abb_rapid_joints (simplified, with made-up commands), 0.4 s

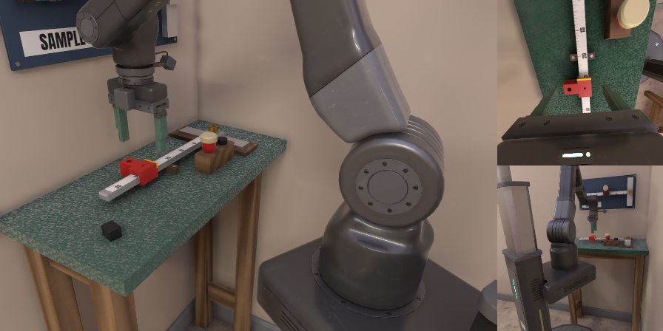R joints -31 36 89 0 55 91, 505 187 943, 0 0 -100, -87 -49 0, 87. Torso joints 457. Base. Camera -177 396 1241, 73 -51 -45, -55 -83 5
MoveAbsJ [-30.5,35.8,89.4,-0.1,54.8,91.4], v10, fine, tool0;
g_MoveTo 87.2;
Set_torso [457.1];
Set_base [0.0,0.0,0.0];

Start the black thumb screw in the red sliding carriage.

MoveAbsJ [-19.9,30.5,91.7,0.1,57.8,81.2], v300, fine, tool0;
g_MoveTo 44.2;
